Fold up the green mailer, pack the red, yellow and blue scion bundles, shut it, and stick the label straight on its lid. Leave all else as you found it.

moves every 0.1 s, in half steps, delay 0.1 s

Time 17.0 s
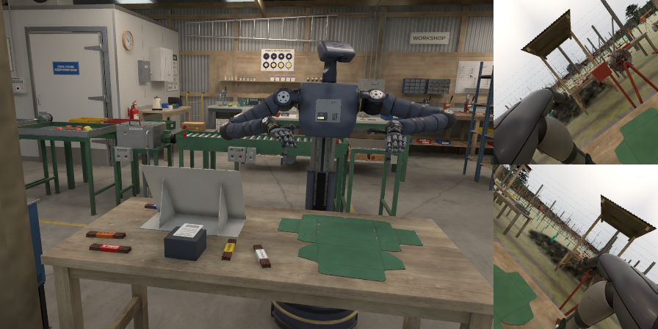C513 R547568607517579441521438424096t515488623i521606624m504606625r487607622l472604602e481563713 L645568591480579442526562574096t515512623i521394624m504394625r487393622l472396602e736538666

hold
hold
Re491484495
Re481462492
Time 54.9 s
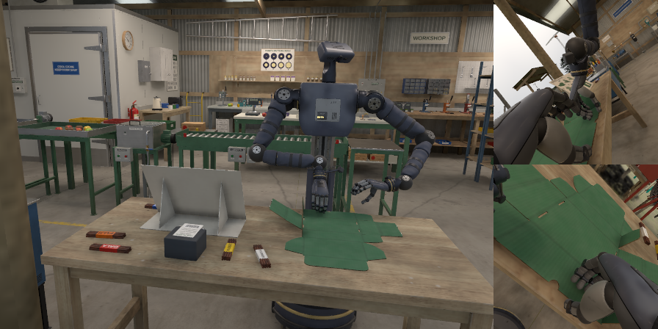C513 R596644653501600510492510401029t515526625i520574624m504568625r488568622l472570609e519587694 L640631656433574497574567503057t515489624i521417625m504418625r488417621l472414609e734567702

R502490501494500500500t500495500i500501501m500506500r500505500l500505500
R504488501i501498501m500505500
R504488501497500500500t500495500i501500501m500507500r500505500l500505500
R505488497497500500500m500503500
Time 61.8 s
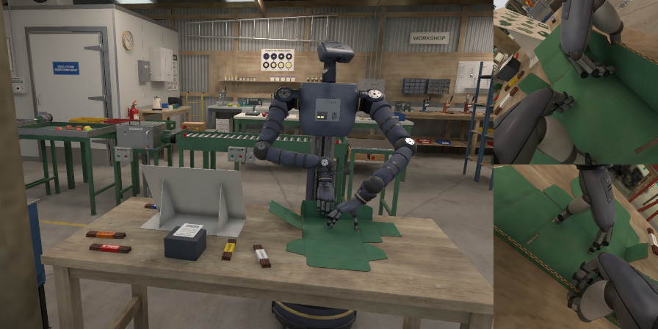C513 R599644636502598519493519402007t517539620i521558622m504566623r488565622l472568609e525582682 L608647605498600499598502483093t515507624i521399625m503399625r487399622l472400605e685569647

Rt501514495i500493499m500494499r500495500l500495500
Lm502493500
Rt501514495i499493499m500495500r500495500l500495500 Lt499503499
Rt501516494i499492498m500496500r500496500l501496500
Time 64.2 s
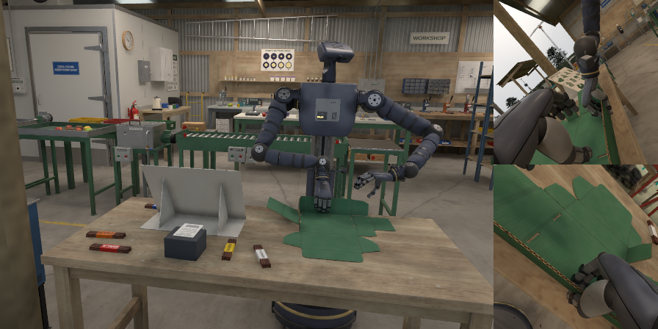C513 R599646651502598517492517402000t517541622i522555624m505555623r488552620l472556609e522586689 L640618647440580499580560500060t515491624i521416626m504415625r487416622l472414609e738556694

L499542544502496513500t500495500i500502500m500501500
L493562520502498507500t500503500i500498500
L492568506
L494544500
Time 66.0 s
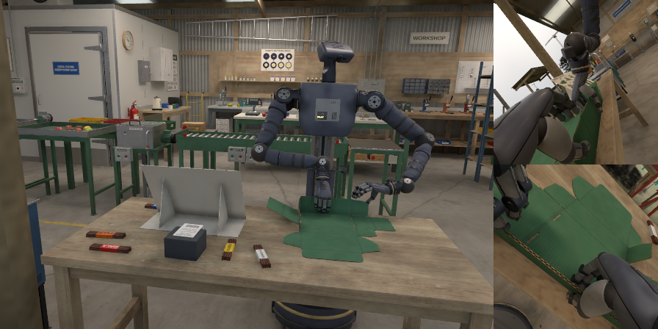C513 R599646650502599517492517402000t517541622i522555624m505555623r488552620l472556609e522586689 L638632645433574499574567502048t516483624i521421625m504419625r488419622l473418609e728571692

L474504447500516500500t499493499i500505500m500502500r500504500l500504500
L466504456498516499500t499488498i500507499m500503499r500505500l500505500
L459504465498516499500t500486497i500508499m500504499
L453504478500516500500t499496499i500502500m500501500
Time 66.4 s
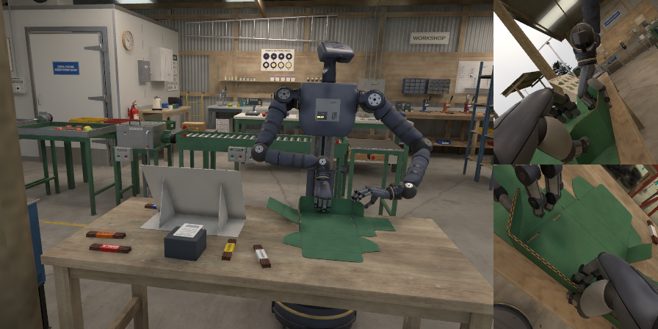C513 R599646650502598517492517402000t517541622i522555624m505555623r488552620l472556609e522586689 L632633635434574506574567493033t517473623i521428625m504422625r488425622l473423609e719576680

L451502490501516498500i500501500m500503500r500505500l500505500
L451504503501516498500t499502501i500501500m500503500r500505500l500505500
L450504513500516500500r500504500
L455506525500516500500t499499500m500502500r500502500l500502500
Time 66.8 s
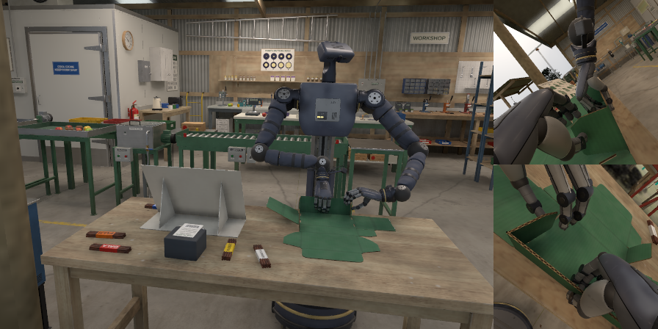C513 R599646650502599517492517402000t517541622i522555624m505555623r488552620l472556609e522586689 L622634634435575514573566485029t516471623i521430625m504425625r488429622l473428609e713578675

L463504534500516500500t499498500i500501500m500502500r500502500l500502500
L475504539500514500500i500501500
L483504535500512500500t500497500i500502500m500502500
L492502522t501495499i500503500m500502500r500501500l500501500
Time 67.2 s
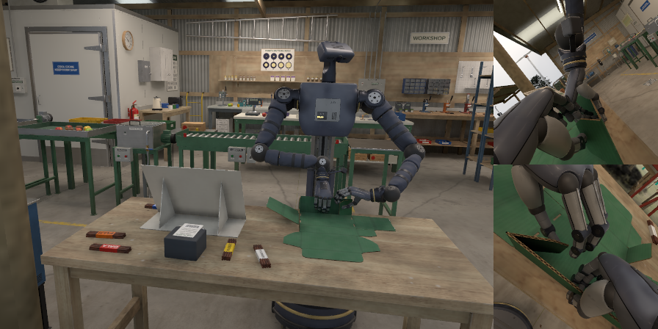C513 R599646650502599517492517402000t517541622i522555624m505555623r488552620l472556609e522586689 L614635641437575521571566476027t515471623i521431625m504428625r488432622l473430609e708580672

L496500507t501494499i500504500m500502500r500501500
Lt501493499i500504500m500503500
Lt501493498i500504499
Lt501493498i500504499m500504500
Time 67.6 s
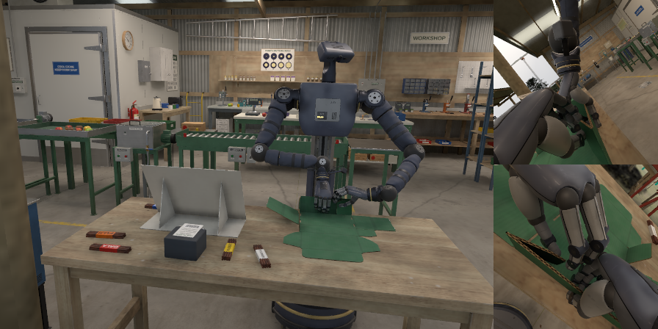C513 R599646650502599517492517402000t517541622i522555624m505555623r488552620l472556609e522586689 L613635644438575523570566475016t515465622i521436625m504431625r488433622l472431609e708580673

Lt500509503i500497501m500503501
L504494485500498500500t500516503i500494501m500500501r500498500l500499500
L513484463500492500500t500517503
L523470451500488500500t500514501i500495500m500496500r500496500l500496500
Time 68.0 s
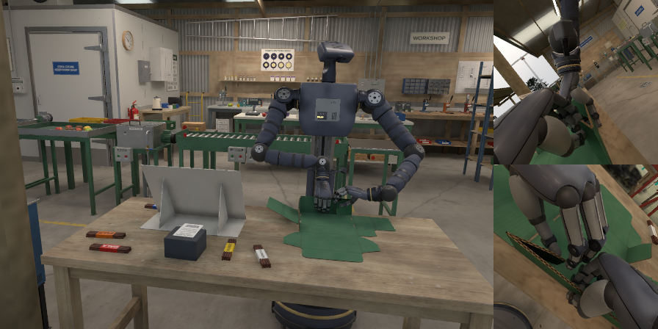C513 R599646650503599517492517402000t517541622i522555624m505555623r488552620l472556609e522586689 L614634642437575522571566475025t515473624i521434625m504433625r488432622l473431609e709580672

L533460452500486500500t500509500
R498512512 L540454455502484501500t500502500i500496501m500495500r500496500l500496500
R498492512503498500500e493494496 L546454455500482503500t500497500m500497500l500497500
R498472509498498499500e488490495 L549466448499476504500t500498500i500496500m500496500r500496500l500496500
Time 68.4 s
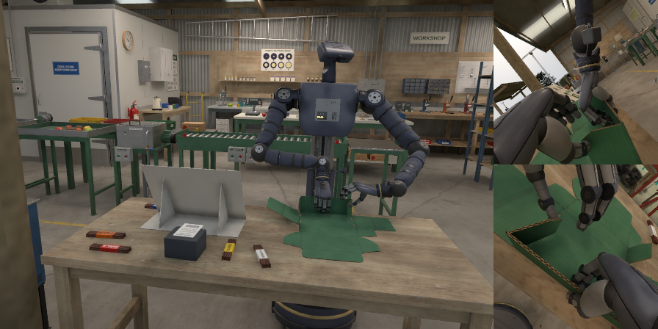C513 R599645651502598518492518402000t517541622i522555625m505555623r488552621l472556609e521585689 L621625631435574515573567484039t515483625i521429626m504428626r488428622l472426609e716574673

R497454503493500496500e485490496 L547484432499470507500
R499448502490500497500t501522490i498486494m500497499l500498500e488490495 L546500421501466508500t500502500i500496500m500496500r500496500l500496500
R499452502491500498500 L544506417499464510500r500498500
R500464500494500500500 L543506415498464509500t500504500i500496500m500496500r500497500l500496500
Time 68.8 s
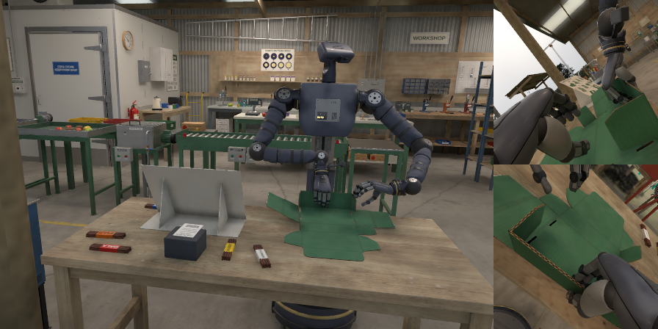C513 R599636652504599512493512401000t517541622i521555625m505554623r488552621l472555609e519583688 L631622615429571499571571500043t515482625i521424626m504424626r488424622l472422610e717574675

R500484500497500500500 L541506417498464509500m500498500
L540510421499466507500t500503500i500497500m500497500r500497500l500497500
L534520432499472507500
R500500500 L524530447499478504500t500502500r500498500
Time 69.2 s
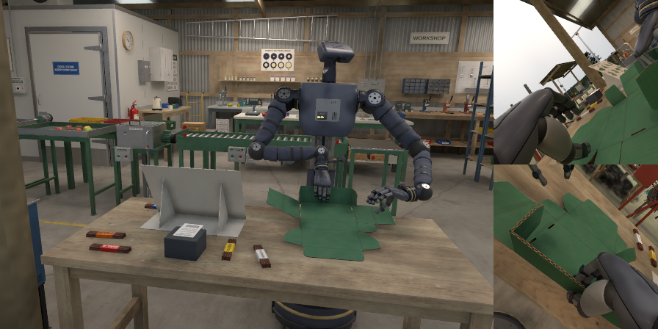C513 R599632652504599510493510401000t517541622i521555625m505554623r488553621l472554609e519583688 L640623597428566481564575517050t515485625i521421626m504421626r488421622l472418610e712578674

L514544465499486502500
L505556478499492502500
L499564489
L488558495500498500500
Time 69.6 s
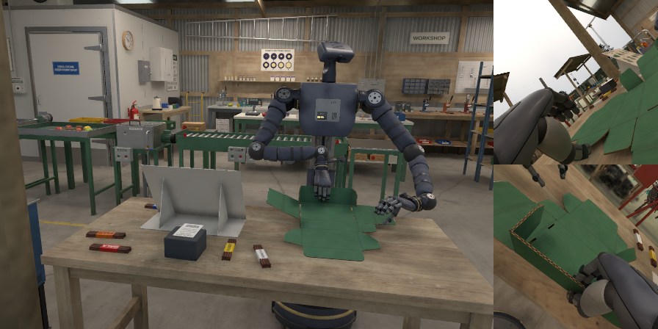C513 R599632652504599510493510401000t517541622i521555625m505554623r488553621l472554609e519583688 L643634590428564474560577523052t515487625i521420626m504420626r487419622l472417610e702582669

L474540499
L462522505
R502502501503500500500 L452508507
R502516501504500501500 L454500508
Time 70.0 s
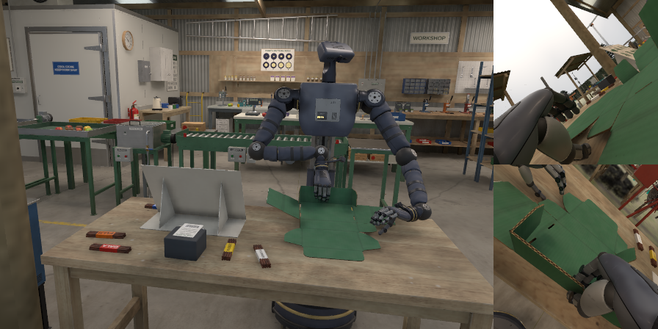C513 R599632652504599510493510401000t517541622i521555625m505554623r488553621l472554609e519583688 L636641590428564473560577523052t515487625i521420626m504420626r487419622l472417610e695585668

R500536500507500501500 L465494507500500497500
R498550499509500502500 L481488504
R501552498509500502500e510506501 L490484502501500498500
R501550498509500502500 L492480501503500497500t501499499
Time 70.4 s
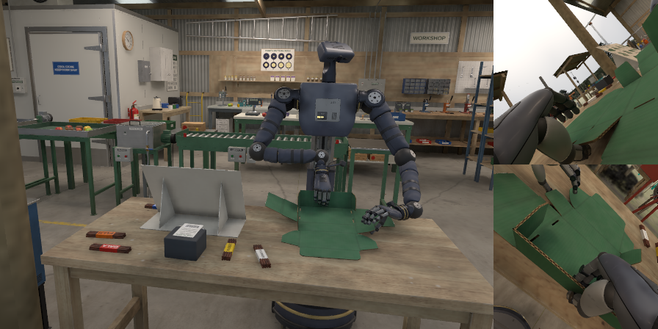C513 R599639652503599514493515401000t517541622i521555625m505554623r488552620l472554609e520584689 L630640591429565473561576523053t514488625i521420626m504420626r487419622l472417610e696586670

R500544500507500504500 L487478502504500493500
R499530502 L473474504506500487500t501498499
R497524503 L456470505507500482500
L442474503508500481500t502497500
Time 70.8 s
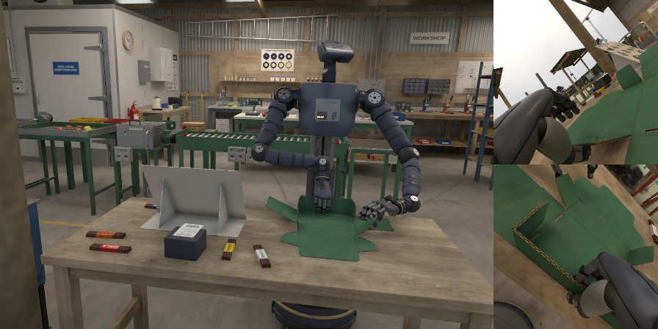C513 R599646651502598518492518402000t516540623i520553624m505553622r488551620l472554609e522585689 L626634592434571476567570525053t514488624i521420626m504420626r487419622l472417610e703582670

L435484503508500481500
L435498503507500480500
L436512504508500481500
L442522503507500482500
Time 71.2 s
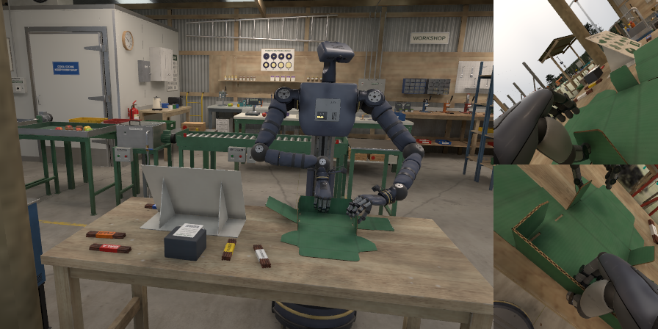C513 R599646651502598518492518402000t516540623i520553624m505553622r488551620l472554609e522585689 L613632593446582480577558529051t516486624i521420626m504420626r487419622l472417610e703577663

L451532503507500482500t501499501
L462538499506500484500
L470538498506500487500
L483530499505500491500
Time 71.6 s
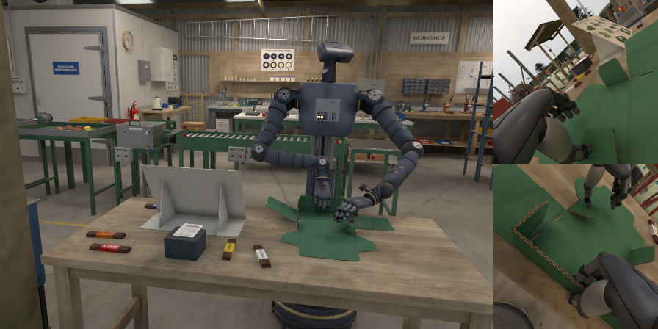C513 R599646651502598518492518402000t516540623i520553624m505553622r488551620l472554609e522585689 L604638594456588483582547531051t516486625i521420626m504420626r487419622l472417610e697575657

L493514499501500496500t500501500
Lt499501500
hold
L500508497t499502500
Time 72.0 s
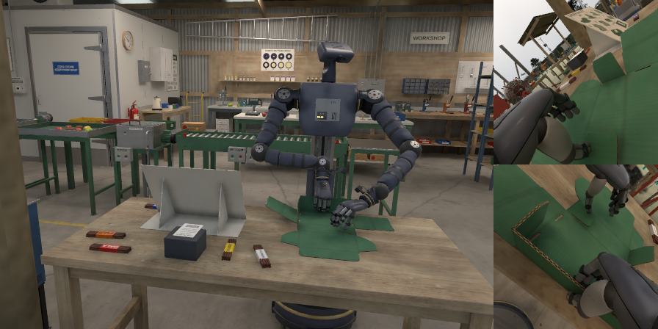C513 R599646651502598518492518402000t516540623i520553624m505553622r488551620l472554609e522585689 L602641595460590485585543532050t516485625i521420626m504420626r487419622l472417610e694573654

L504494498499500504500
L514468502497502510500
R498514506 L527446505496504515500t499503500i500499500m500499500r500499500l500499500e545500527
R498504506 L542438509496504515500e555494534
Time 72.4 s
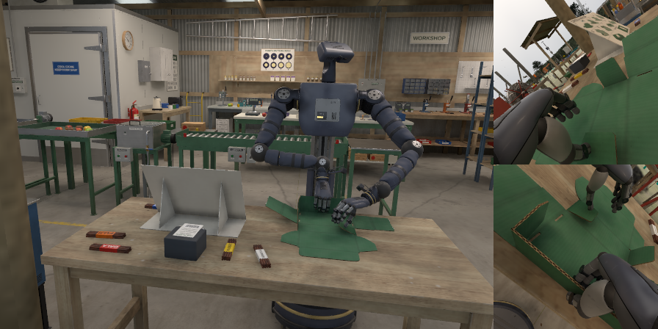C513 R599646651502598518492518402000t516539623i520553624m505552622r488551620l472554609e522585689 L603637595456588484583547530051t515486625i521420626m504420626r487419622l472417610e697573655

R498488506500500500500 L558438515497502513500t500503500i500498500m500498500r500498500l500498500e566486537
R498466506494500498500 L571436521495500512500t500501500e573480543
R497454503493500496500 L581446531495500512500e574482558
R500456503493498496500m500497499 L589462541495500512500e567490570
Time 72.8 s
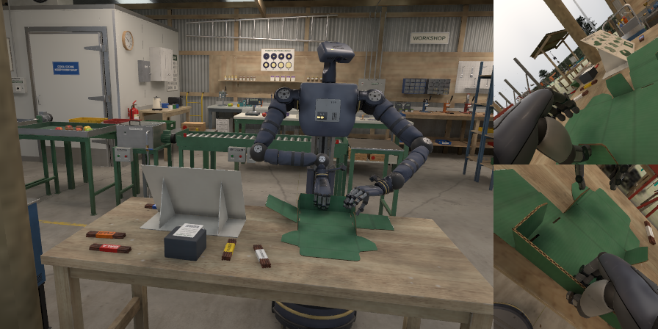C513 R599640652504599515492515401000t516540623i520553624m505553623r488551620l472554609e520585689 L619622600447583481578556528056t514489625i521418626m504418626r487417622l472415610e715569666

R502470501 L591480548497502513500
R500488500498500499500 L592494552496502515500
L593500555496500515500t501499500m500501500r500501500l500501500
L593502557496500515500
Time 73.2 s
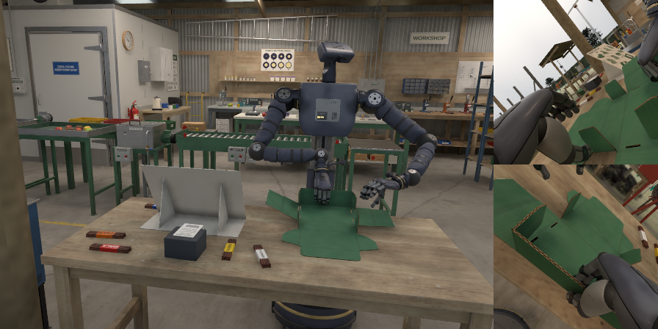C513 R599636652505599512493513401000t516540623i520553624m504553623r488551620l472554609e519584689 L636619609440577479573564525056t514489625i521418626m504418626r487417622l472415610e725568679

R500500500 L594502559496500515500t501497500i500502500l500501500
L594502559496500515500t500499500i500501500
L588508554496500515500t500497500i500502500m500501500r500501500l500501500
L579516546495500512500t499500500i500500499
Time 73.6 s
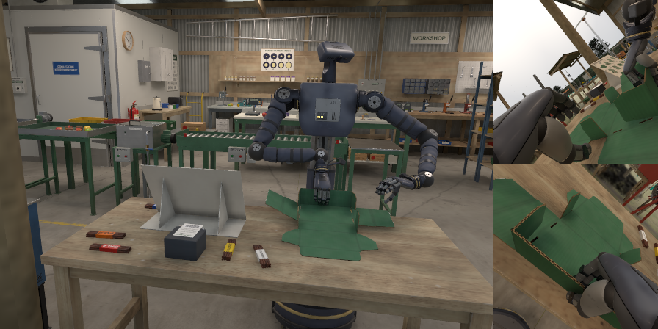C513 R599636652505599512493513401000t516540623i520553624m504553623r488551620l472554609e519584689 L658618622431568476565573523053t515487625i521419626m504419626r487418622l472417610e735563698

L561530536498500509500
L542546525500500506500t500501500
L525558513500500503500
L515568507i500500501
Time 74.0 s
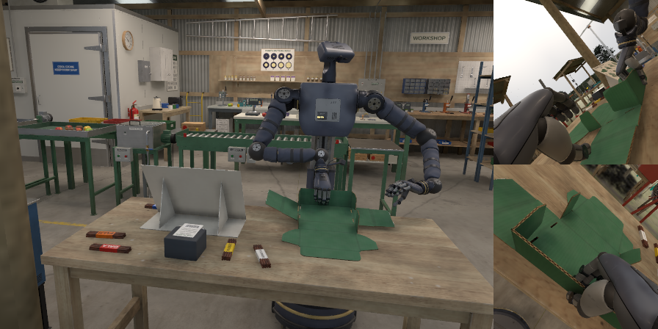C513 R599636652505599512493513401000t516540623i520553624m504553623r488551620l472554609e519584689 L668625628428565475561576522052t515487625i521419625m504419626r488419622l472417610e735564701

L509570502
L506570502500500500500
L491554495
L466528487
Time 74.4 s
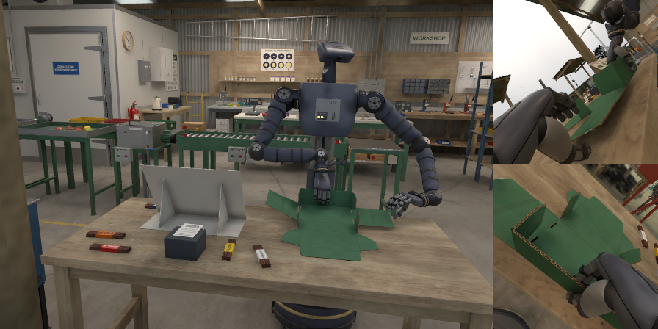C513 R599636652505599512493513401000t516540623i520553624m504553623r488551620l472554609e519584689 L669641628427564475560577521053t515487625i521419626m504419626r488419622l472417610e726576699

R500502500 L449508480
R500508500503500500500 L443502478
R500522500506500502500 L449494480
R501538498507500504500 L463482487501500498500
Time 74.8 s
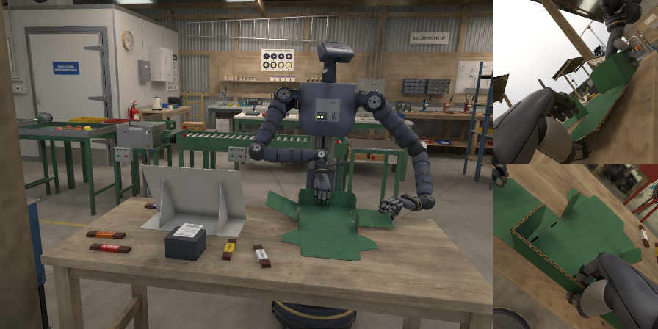C513 R599638652504599514493514401000t516540623i520554624m504553623r488551620l472554609e520584689 L658641624428565475561576522052t515487624i521419626m504419626r488419622l472417610e722579696

R501548498510498503500e511504499 L477466493501500496500t500501500
R500550500507500504500e511504499 L484456500501500496500
R499536502503500503500 L476444503502500491500
R497520503 L459434505506500487500
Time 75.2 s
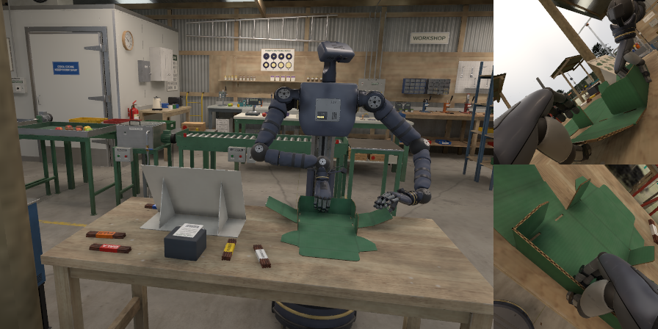C513 R599646651502598518492518402000t516539623i520553624m504552622r488551620l472554609e522585689 L653632623431568476564573522054t515488624i521419626m504419626r488419622l472417610e727574697

L444432505507500482500t500499500
R499520504504500501500 L432438506508500481500
L424450509507500482500
L417462508507500482500t501497500
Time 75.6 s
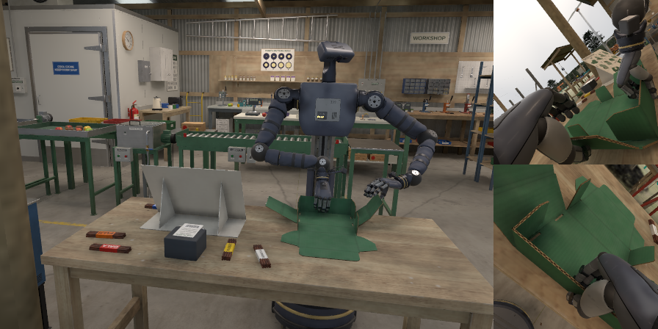C513 R599646651502598518492518402000t516539623i520552624m504552622r488551620l472554609e522585689 L642621625440577479573563526054t514489624i521419626m504419626r488419622l472417610e733565694

L434476507506500487500t502497500
L469490500
L494498498t502497500
hold
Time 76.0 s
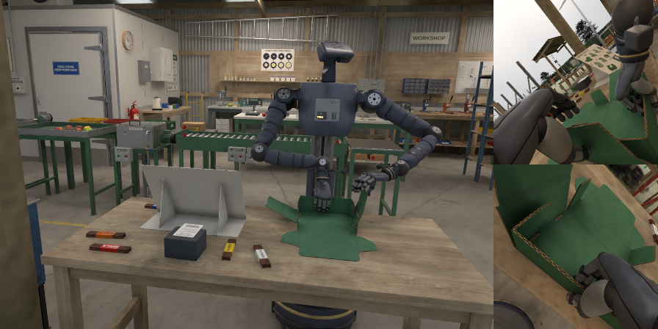C513 R599646651502598518492518402000t516539623i520552623m504552622r488551620l472554609e522585688 L631616627446582482578557527053t515488624i521419626m504419626r488419622l472417610e733560685

hold
hold
L540488489
L582476483
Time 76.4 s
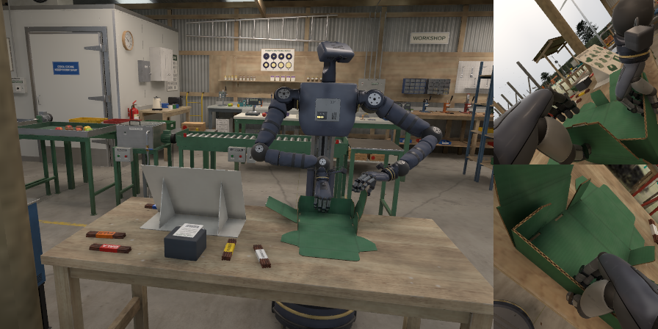C513 R599646651502598518492518402000t516539623i520552623m504552622r488551620l472554609e522585688 L632616627446582482577557527052t515487624i521419626m504419626r488419622l472417610e733560685

L602470481
L591472480501502498500t500498500m500501500r500503500l500503500
L543488468505508491500t500495499i500503499m500502499r500501500l500501500
L494506458509516484500t499499500i500503500m500503500r500502500l500502500
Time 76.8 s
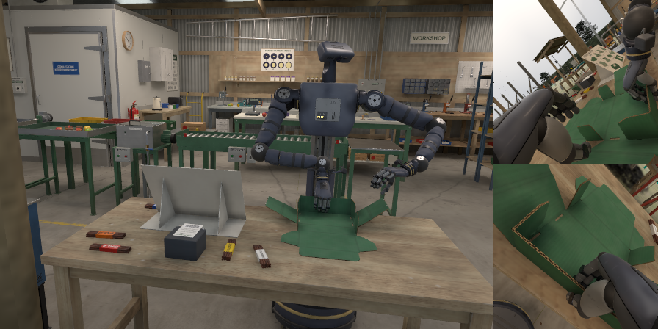C513 R599646651502598518492518402000t516539623i520552623m504552622r488551620l472554609e522585688 L651610623447583483578556527050t516485624i521420626m504420626r488420622l473419610e740550690

L462516449511522478500t499495500i500503500m500502500
L451520446512524476500t499500500i500502500m500502500r500503500
L450520447513524475500t500495500i500503500r500502500l500502500e441526411
L449520449513522475500t500499500m500503500r500503500
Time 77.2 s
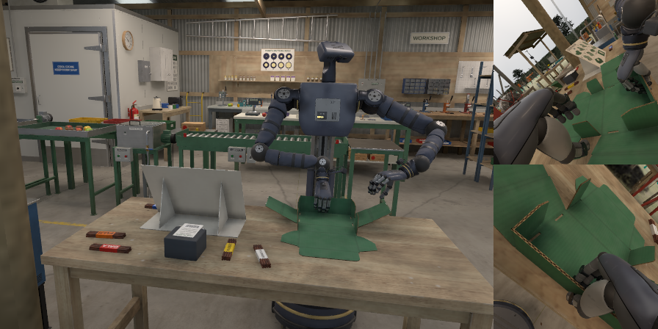C513 R599646651502598518492518402000t516539623i520552623m504552622r488551620l472554609e522585688 L643614613459591498590541516044t515482624i521423625m504423625r488423622l473420610e733553676

L446520449513522475500t500495500i500503500m500501500l500503500
L446520449512524476500t499500500m500503500r500503500
L446522449512524476500t500497500i500503500m500501500l500502500
L448522451511524475500t501492498i500505499m500503499r500503500l500503500
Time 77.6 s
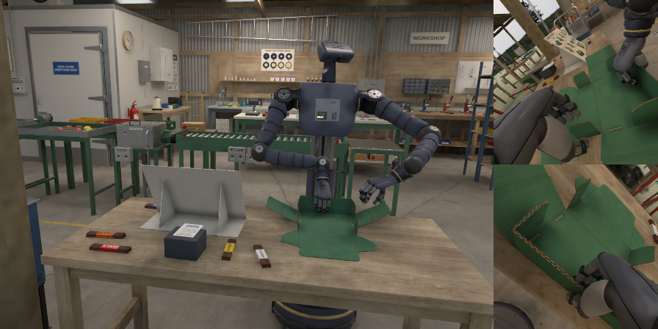C513 R599646651502598518492518402000t516539623i520552623m504552622r488551620l472554609e522585688 L631619602480597514598520501037t515479624i521427625m504426625r488426622l473423610e710557652

L446522449511524475500t500498500i500501500m500501500
L448522451512522476500t500493499i500504499m500503500r500503500l500504500
L457524461510518479500t500503501i500499501m500499501
L469528471506514484500t500494499i500504500m500502500r500504500l500504500
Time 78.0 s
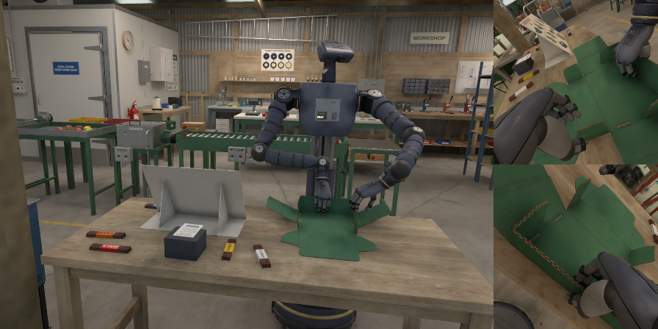C513 R599646651502598518492518402000t516539623i520552623m504552622r488551620l472554609e522585688 L621624593500597524599503485028t515473624i521431625m504428625r488429622l472427610e683556638

L485530487505508491500t500501501i500501500m500503500
L496528499i500502500m500505500
L504520501t500495499i500504499m500502499
Lt500501500i500501500m500502500
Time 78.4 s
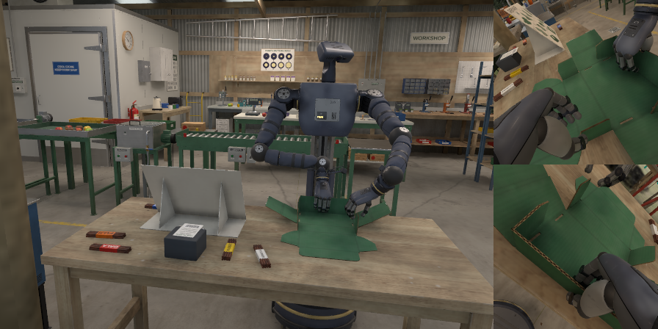C513 R599646651502598518492518402000t516539623i520552623m504552622r488551620l472554609e522585688 L619629593505596526598500482025t515472624i521433625m504431625r488432622l472430610e673557637

hold
L500502497
hold
Le499512507
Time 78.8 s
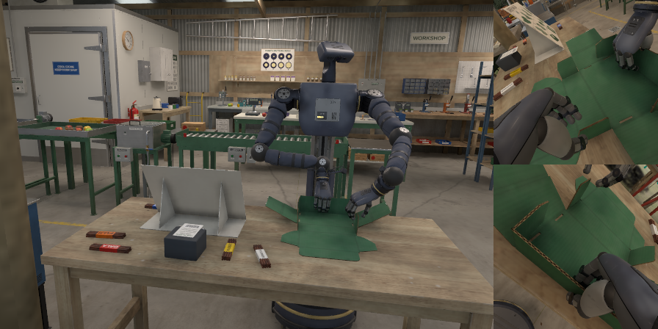C513 R599646651502598518492518402000t516539623i520552623m504552622r488551620l472554609e522585688 L619629592505596526598500482025t515473624i521433625m504432625r488432622l472430610e673557637

Le497522510
Le495524512
Le493524512
Le488524514
